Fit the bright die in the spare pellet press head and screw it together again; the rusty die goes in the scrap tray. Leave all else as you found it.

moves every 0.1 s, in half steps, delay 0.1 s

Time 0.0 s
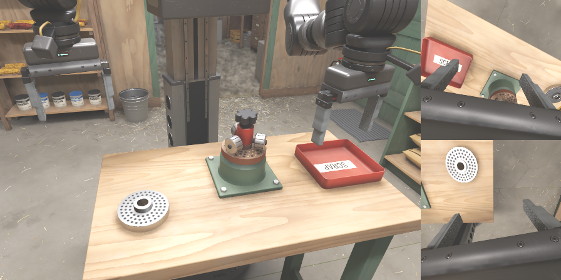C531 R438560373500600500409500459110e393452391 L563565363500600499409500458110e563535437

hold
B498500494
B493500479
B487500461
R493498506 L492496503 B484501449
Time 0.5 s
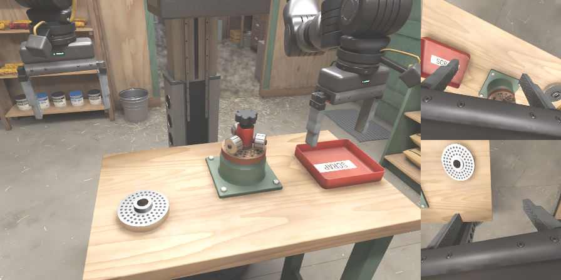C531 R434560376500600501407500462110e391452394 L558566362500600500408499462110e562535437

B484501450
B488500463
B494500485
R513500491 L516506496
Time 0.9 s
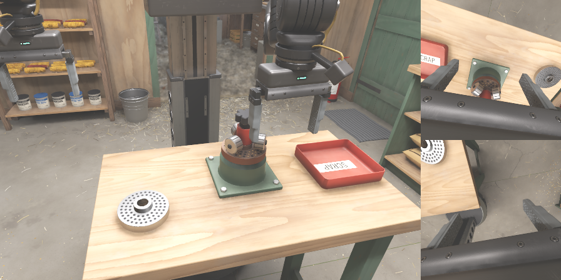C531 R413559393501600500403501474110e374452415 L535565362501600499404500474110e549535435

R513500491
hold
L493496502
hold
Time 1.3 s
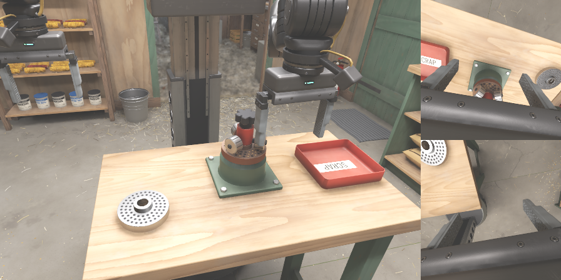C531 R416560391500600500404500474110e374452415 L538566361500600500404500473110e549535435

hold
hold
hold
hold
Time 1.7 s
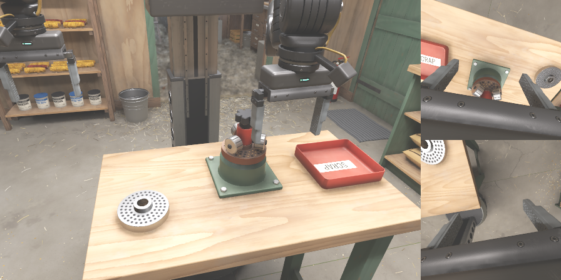C531 R415560391500600500403500474110e373452416 L537565362500600499404500473110e549535435

hold
hold
R498498501
R496496499498502499500
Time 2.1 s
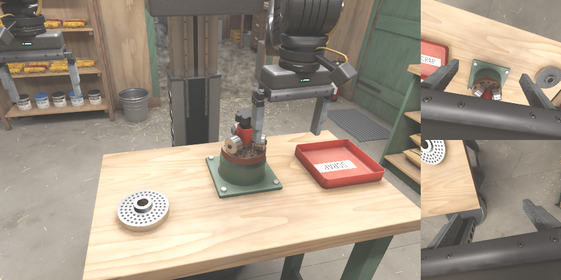C531 R415559391500600500404500474110e374452416 L537565362500600499404500473110e549535435

R490494497498504499500
R484494498499506498500
R480492497497506497500e482496520
R478490498497506497500e481494524
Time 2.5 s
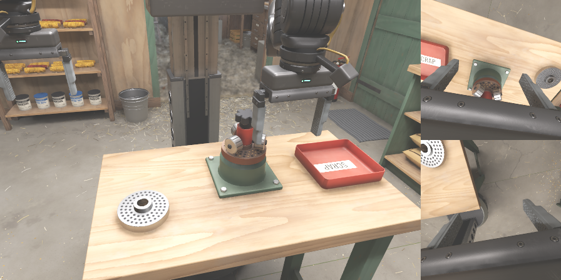C531 R413558391502600499403501477110e371452418 L537565362500600499404500473110e549535435

R476490498497508497500e476496529
R474490497495510495500e470500536
R474490497496510493500e468506537
R473490499496510491500e464506542
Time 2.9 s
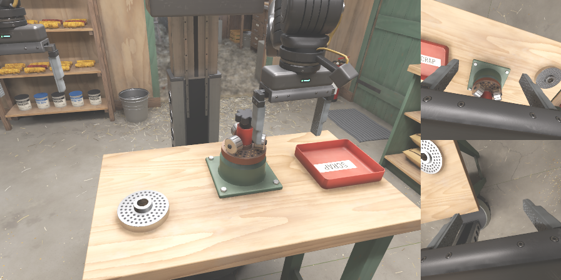C531 R407556390505600496402504483110e366451424 L537565362500600499404500473110e549535435

R473494501496512491500e464514542
R477496502495512488500e463520546
R482500504495512486500e463526546
R488502505496510484500e463532546
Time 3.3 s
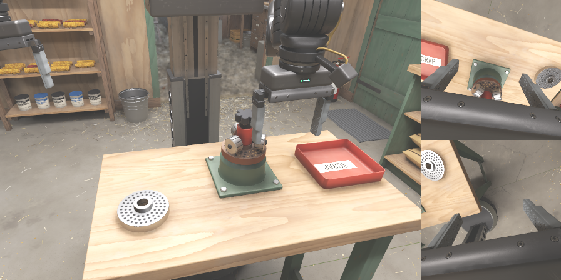C531 R402555390513599492401512491110e358454433 L537566362500600500404500473110e549535435

R495506505496510484500e464538544
R501510502495508480500
R512512503495506478500
R522514502495504478500
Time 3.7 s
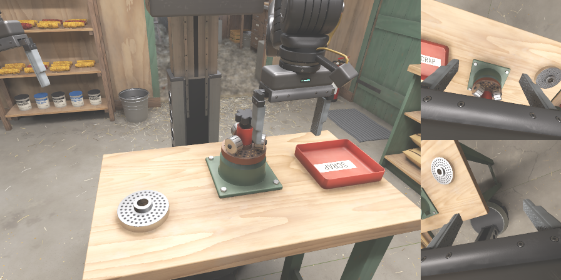C531 R402557391525596487403525496110e350463443 L537565362500600499404500473110e549535435

R535516499496502476500e482558522
R547518494496498474500e486568513
R558516490496496474500e493578504
R569514489494492474500
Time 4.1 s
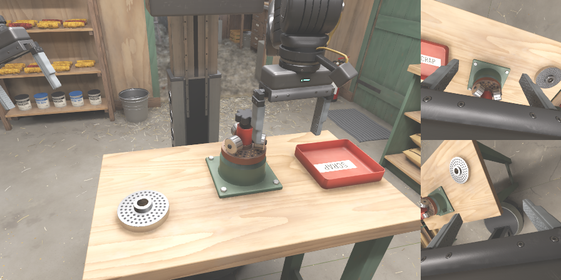C531 R410560390542590485409542496110e346476448 L537565362500600499404500473110e549535435

R582508488494490474500e504574486
R592506487494486474500e512572478
R605500486494480474500e523574460
R605500492495478478500e529564454
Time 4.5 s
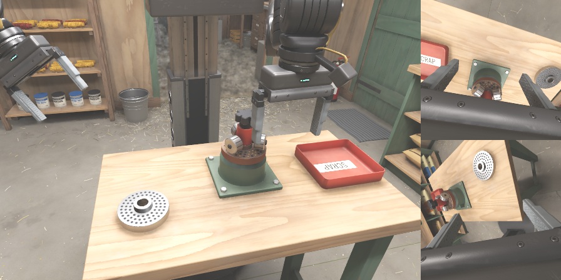C531 R427562388559579486419558486110e347492446 L537565362500600499404500473110e549535435

R604500498494476482500e534554449
R606500507493470486500e540546440
R603502517494466492500e549536430
R599504524494464498500e555524425
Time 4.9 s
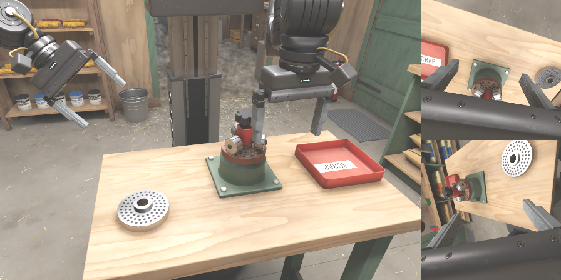C531 R449562388570571496431566469110e354504435 L537566362500600499404500473110e549535435

R592504528493462502500e557512426
R581504530492462506500e559500426
R569502528489462510500e562490427
R557502527486460513500e564476428
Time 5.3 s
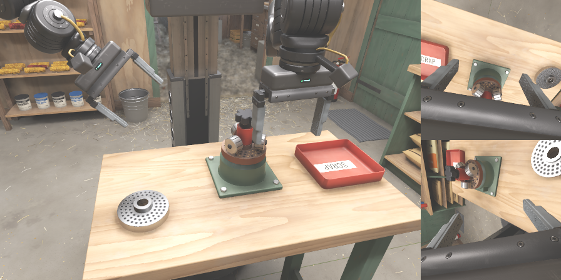C531 R468563394567573511441562448110e366507419 L537566362500600499404500473110e549535435

R545500524486460515500e563466434
R534500519485462517500e561458440
R523500514485464519500e562450444
R511500507484468523500e561442450
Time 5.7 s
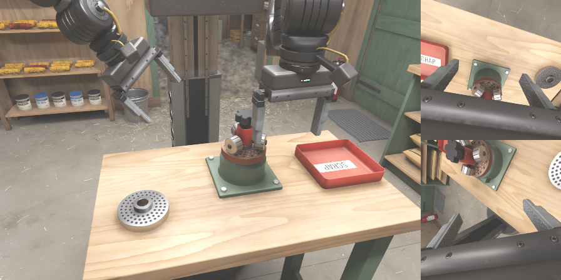C531 R476564398554582520453549427110e379501405 L537565362500600499404500473110e549535435

R502498501484470523500e559434456
R493496496482470522500e556436461
R486494490482474522500e551436472 Le500498500
R481492487481476524500e550432476
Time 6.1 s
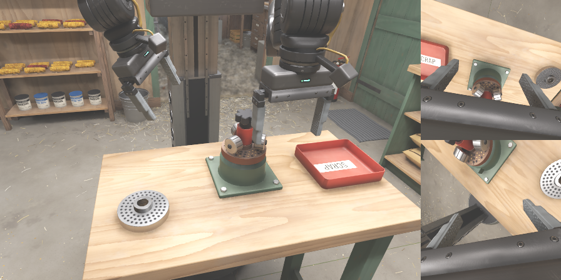C531 R476563398536592519464532412110e391488396 L537565362500600499404500473110e549535435

R477490484483480525500e546436481
R476488479484482521500e542440488
R475488479486484521500e537446491
R473484476487486519500e530448495
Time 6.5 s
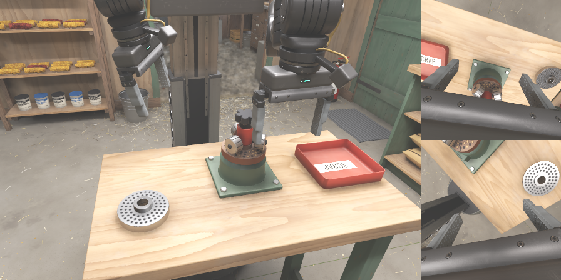C531 R471561394518598511474516405110e400475392 L537565362500600499404500473110e549535435

R475486479487490517500e527454499
R476486481488492515500e525458500
R479486484491492512500e522464502
R483488485493494511500e514470502
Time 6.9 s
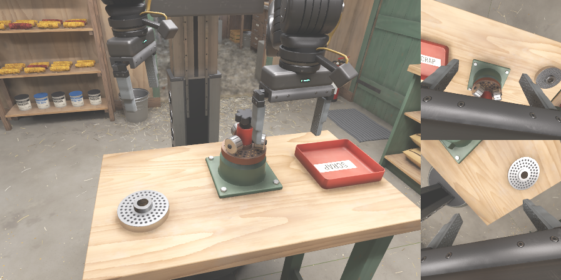C531 R466558390505600503480504402110e406465392 L537565362500600499404500473110e549535435

R488490489496496509500e510478501
R491494494497498505500e510488501
hold
hold
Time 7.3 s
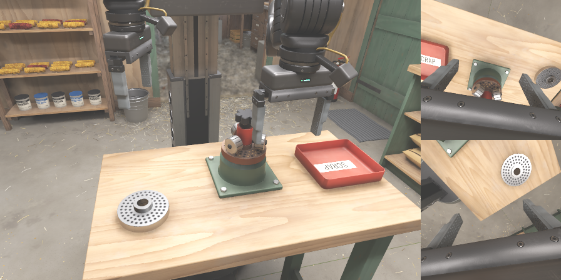C531 R464556388500600500482500402110e409460392 L537565362500600499404500473110e549535435

hold
R500500500
L502498499499502498460
L506494493485514486460
L508488486471528470460
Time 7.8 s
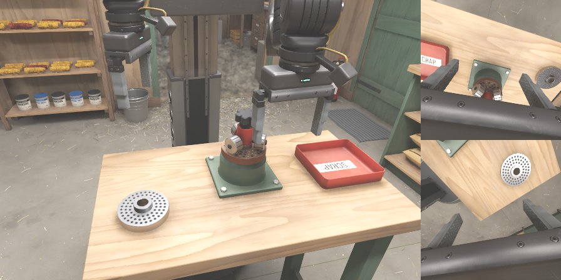C531 R463557388500600500482500402110e409460392 L537565361502600498403501475110e549535435

L506482483465538462460
L507476481463544459500
L505474483463546459500
L500474484465546460500
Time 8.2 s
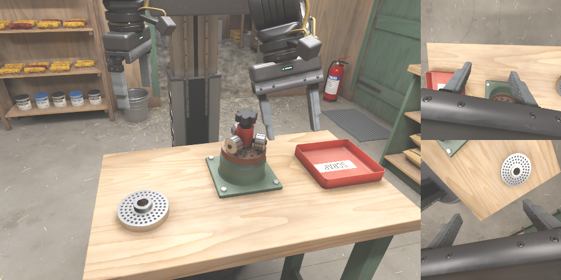C531 R463557388500600500482500402110e409460392 L539561358524592469403525499068e556541438

L495476486469550461500
L493478488471552459500
L490482491476556458500
L487486493480560458500
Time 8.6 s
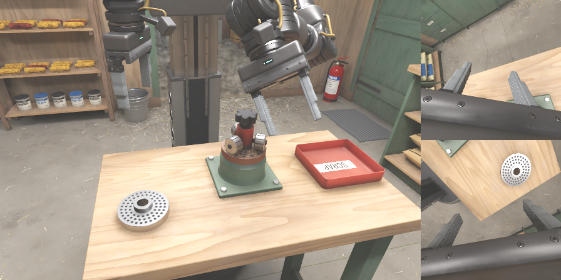C531 R463557388500600500482500402110e409460392 L537556355532573439420555524068e569543440

L485490496487564455500
L480490499490568450500
L477492502493570447500
L478492505496570443500
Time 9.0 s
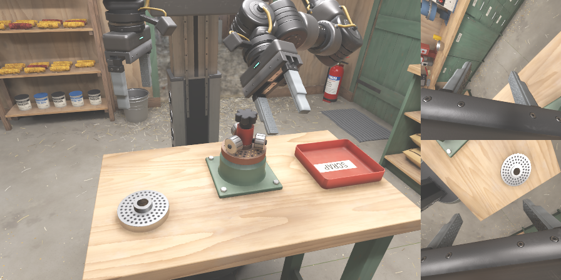C531 R464557388500600500482500402110e409460392 L533554355521556420461580546068e584539440

L477494508499572442500
L477496510501572442500
L476498514501572440500
L477498517501570440500
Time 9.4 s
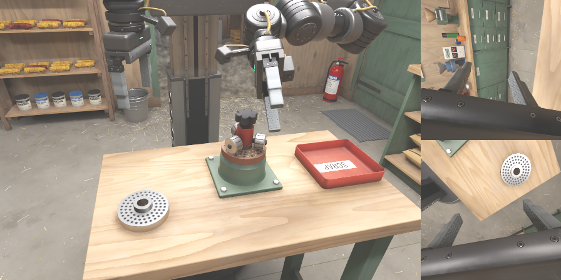C531 R464557388500600500482500402110e409460392 L528553357499551414524584549068e595530439

L478500521503568441500
L479502524503568441500
L481504526503570441500
L482504528502572438500
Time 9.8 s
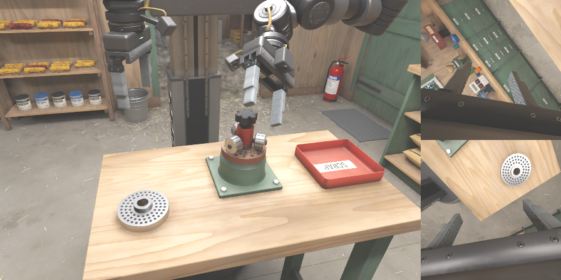C531 R463557388500600500482500402110e409460392 L524554361480556420576560524068e602519436

L484504531501572440500
L488504532501572440500
L489506534503572443500e495428480
L489506534502574445500
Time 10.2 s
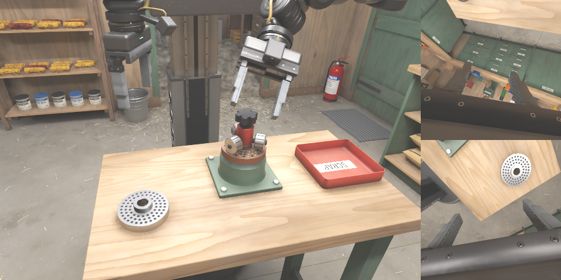C531 R464557388500600500482500402110e409460392 L521555368469568434595522478068e604505432

L491504535502576445500
L494504538502576447500
L498506539501576449500
L499506537502578453500
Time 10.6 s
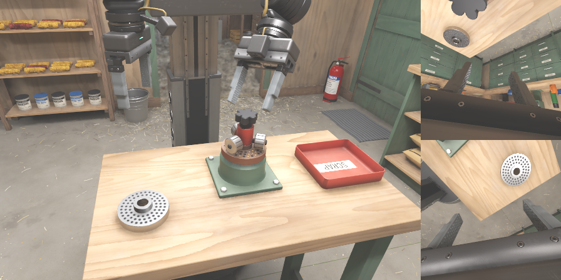C531 R463557388500600500482500402110e409460392 L519556376467581452571488430068e601491429

L501506537504580453500
L502508540506582454500
L502508538507582458500
L504510538507584458500
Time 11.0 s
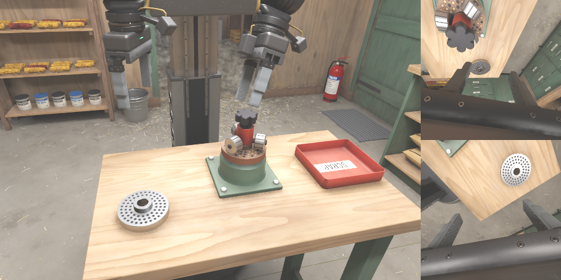C531 R464557388500600500482500402110e409460392 L520558384474593472513475404068e594481425

L508512539510582461500
L510514540513582464500
L512520540517584467500
L513524538516580469500
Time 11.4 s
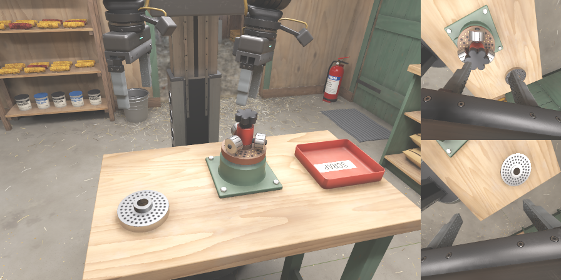C531 R463557388500600500482500402110e409460392 L521561392489599491451487414068e583473423

L508516525512552478500
hold
hold
hold
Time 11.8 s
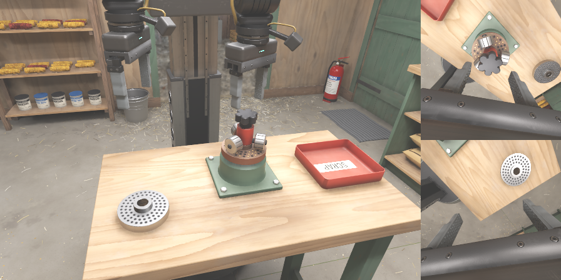C531 R463557388500600500482500402110e409460392 L523563396500600500426500432068e573470421

hold
hold
L498516501500502500500
L497532503
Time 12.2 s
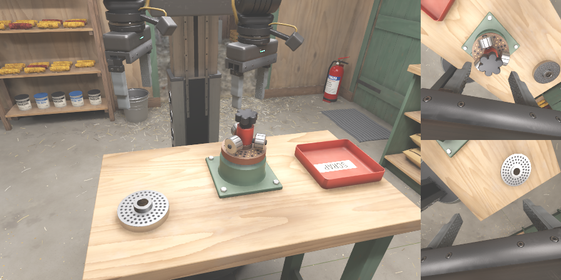C531 R464557388500600500482500402110e409460392 L523563396500600500426500432068e573470421

L499546504
L499550502
L500544500
L500532500
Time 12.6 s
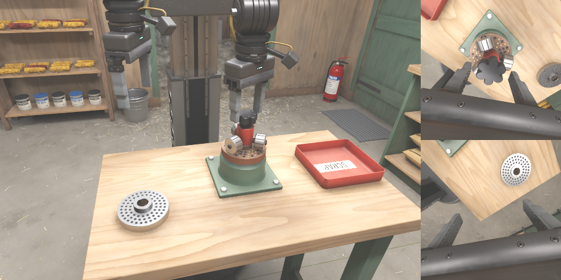C531 R464557388500600500482500402110e409460392 L523573397500600500426500433068e572476420

L500516500
hold
L500500500
L500500500500500500460
L500500500500500500460
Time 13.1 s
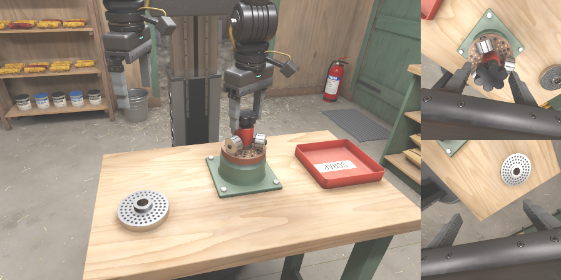C531 R463557388500600500482500402110e409460392 L522576396500600500426500433068e571479420

L500500500500500500460
L500500500500500500460
L500500500499500502460
L500500500499500502490
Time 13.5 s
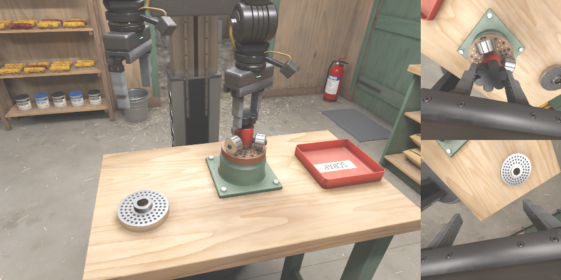C531 R464557388500600500482500402110e409460392 L523576397500600500426500433048e571479420

L500500500499500502490
L500500500499500502490
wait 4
L500498500500456500500
L500498500500410500500
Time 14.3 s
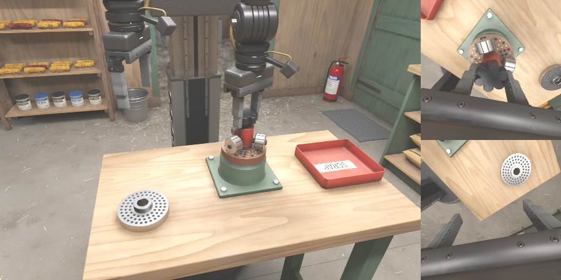C531 R463557388500600500482500402110e409460392 L523576397500600500427500431048e572479420

L500498500499388502500e508510502
L500498500500388500500e502500499
L500498500500388500500e502496499
L500498500500388500500e502498499
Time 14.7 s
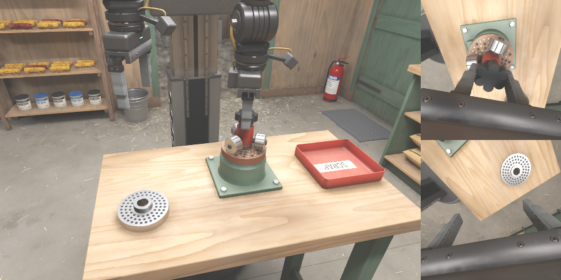C531 R463557388500600500482500402110e409460392 L522576396500600500498500400048e572482420

L500498500500390500500e502494499
L500498500500388500500e502498499
L499498502500388500500e500496500
L499496502500388500500
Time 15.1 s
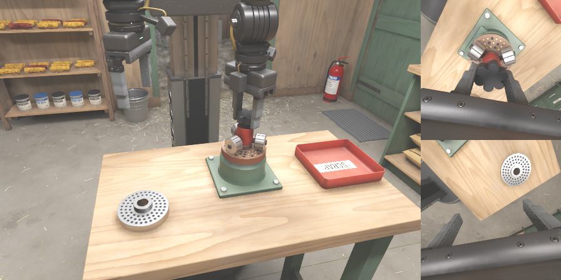C531 R463557388500600500482500402110e409460392 L522576396500600500570500429047e572481420

L499496502500390500500e504500499
L499496502500390500500e502496499
L499496502500386500500e502492499
L499496502500386500500e500496500
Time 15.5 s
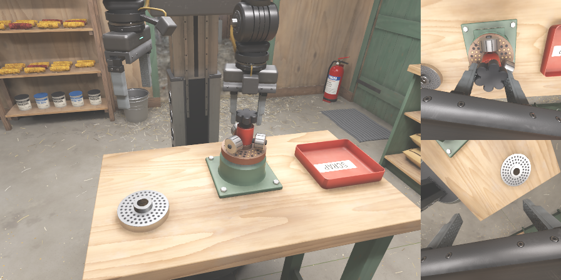C531 R464557388500600500482500402110e409460392 L523576396500600500600500501047e572482420

L499496502500388500500e500494500
L499496502500388500500e504500499
L499496502500388500500e504498499
L498496501500388500500e502500499
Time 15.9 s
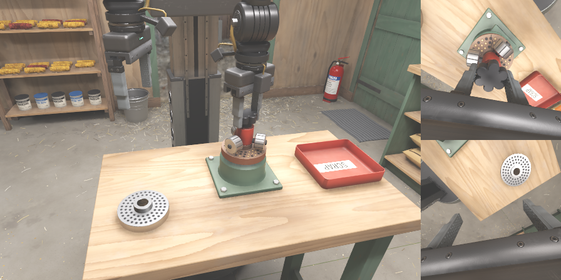C531 R464557387500600500482500402110e409460392 L523576396500600500569500573048e573481420

L498496501500388500500e498494499
L498496501500388500500e502498499
L498494501500388500500e500496500
L498494501500388500500e500496500
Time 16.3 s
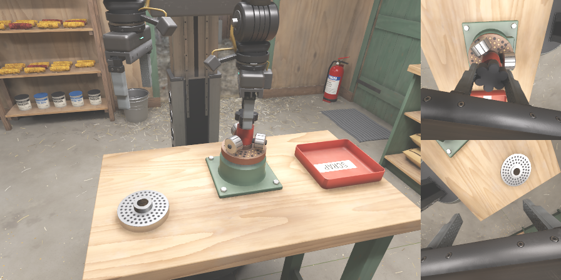C531 R464557388500600500482500402110e409460392 L523576396500600500495500600047e572481420

L498494501500388500500e500498500
L498494499500390500500e500500500
L498494499500388500500e504504499
L498494499500394500500e502494499
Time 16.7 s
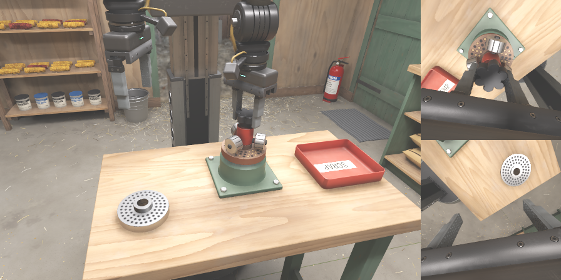C531 R464557388500600500482500402110e409460392 L523576397500600500425500566047e573482420

L498494499500432500500
L498494499500474500500
hold
hold
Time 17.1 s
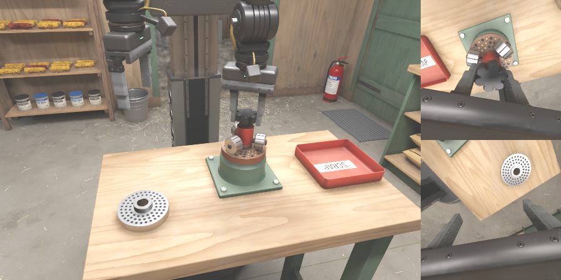C531 R464557388500600500482500402110e409460392 L523576397500600500405500531047e573482420

L498494499500500500514
hold
L500496500500502500500
hold
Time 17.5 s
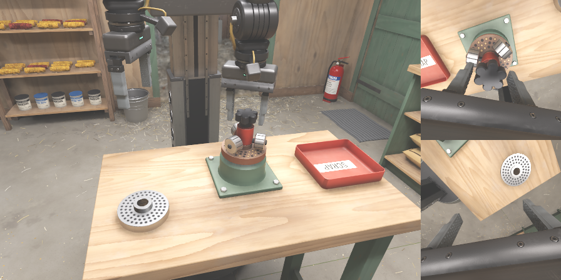C531 R463557388500600500482500402110e409460392 L522575396500600500405500531061e572481420

L502502501500508500500
L502500501500544500500
L499500502500586500500e492478500
L499500502500608500500
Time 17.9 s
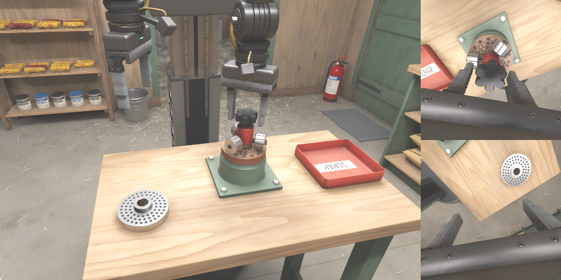C531 R464557388500600500482500402110e409460392 L523575396500600500413500550061e572481420

L499500502500612500500e487468501
L502500501500612500500
L502500501500610500500
L500500500500610500500e483472502
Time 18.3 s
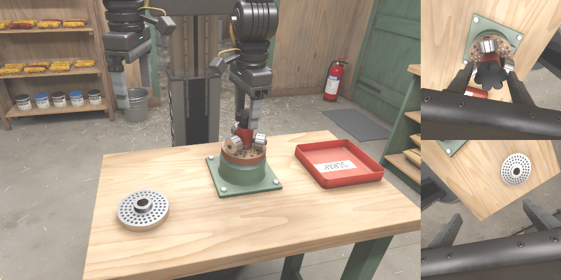C531 R463557388500600500482500402110e409460392 L522576397500600500476500597061e570475420

L501498498498612499500
L500500500498612499500
L499500502500610500500e491488502
L500500500500612500500e500500500
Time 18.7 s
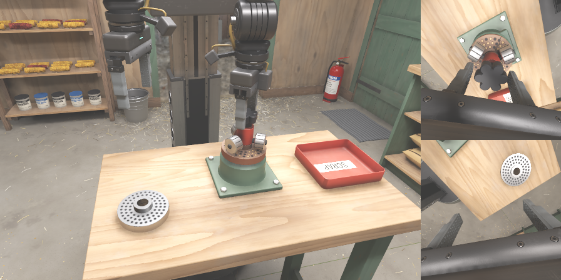C531 R463557388500600500482500402110e409460392 L522576397500600500553500585061e567469421

L500500500500612500500
L502500501500610500500e500500500
L500500500500612500500e500502500
L500500500500610500500e504506499
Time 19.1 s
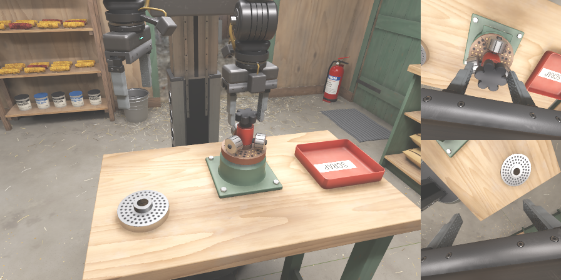C531 R464557388500600500482500402110e409460392 L523576397500600501598500520061e566468421

L500500500498612499500e504506499
L500500500498610499500
L500500500500612500500e500500500
L500498500500612500500e500500500
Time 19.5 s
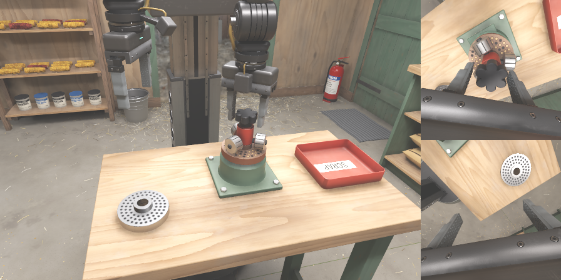C531 R464557388500600500482500402110e409460392 L522576396500600500582500443061e566469421

L499502502500612500500e504506499
L500500500500612500500
L502500501500612500500e500498500
L500498500500610500500e506506500
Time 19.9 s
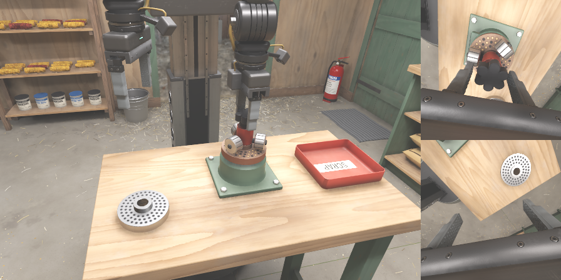C531 R464557388500600500482500402110e409460392 L522576396500600500516500401061e566469421

L499500502500610500500
L500500500498610499500e500500500
L500500500498604499500
L502502501500566500500
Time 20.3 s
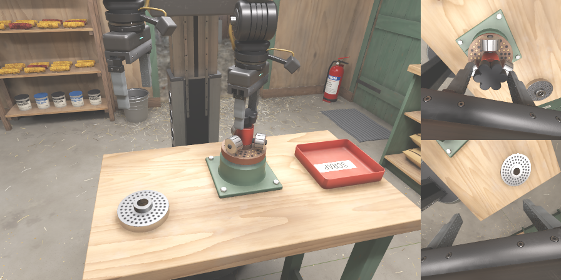C531 R463557388500600500482500402110e409460392 L522576397500600500440500420061e566469421

L500500500500526500500
L499500502
L500500500500500500460
L500500500500498500460
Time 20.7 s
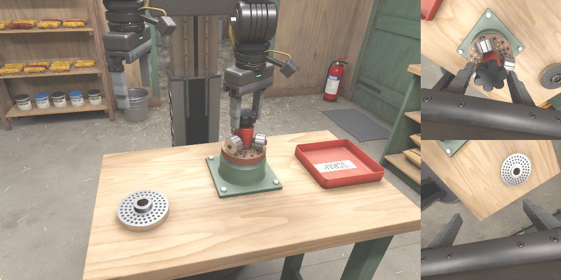C531 R463557388500600500482500402110e409460392 L522576397500600500425500434061e565468421

L500500500500498500460
L499500502500500500460
L498498499500500500490
L498498499500500500490
L498498499500492500490
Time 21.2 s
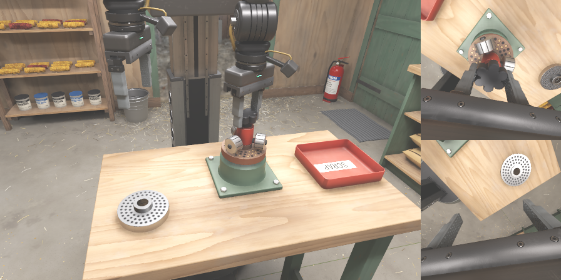C531 R464557388500600500482500402110e409460392 L523576397500600500425500433048e565468421

L498498499500456500500
L500498500500414500500
L500498500500392500500
L500498500500388500500
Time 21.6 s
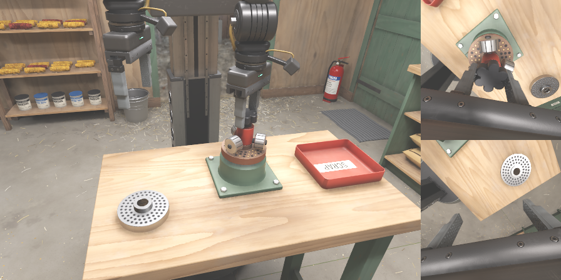C531 R464557388500600500482500402110e409460392 L523576397500600500449500414048e567470421

L500498500499388502500
L498498499499388502500
L498498501499388502500
L498498501499388502500
